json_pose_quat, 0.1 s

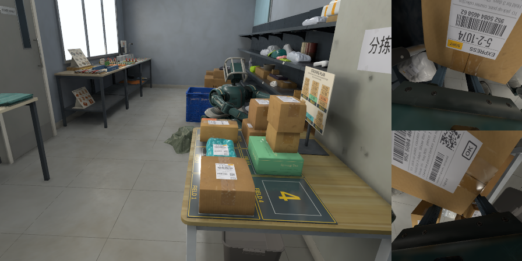R 526 -140 448, 0 -5 -100, 100 -8 0, 77. L 445 52 445, 9 16 -98, -72 -67 -17, 44. Base. Camera 1893 -1695 1307, -78 53 -34, 55 83 3
{"right": {"position": [0.526, -0.140, 0.448], "rotation": [0.019, 0.735, 0.677, -0.020], "gripper": 0.077}, "left": {"position": [0.445, 0.052, 0.445], "rotation": [0.090, -0.914, 0.396, -0.010], "gripper": 0.044}, "base": [0.000, 0.000, 0.000]}

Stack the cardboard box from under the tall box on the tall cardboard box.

{"right": {"position": [0.483, -0.158, 0.460], "rotation": [0.009, 0.776, 0.631, -0.017], "gripper": 0.071}, "left": {"position": [0.440, 0.022, 0.462], "rotation": [0.083, -0.879, 0.470, -0.028]}}
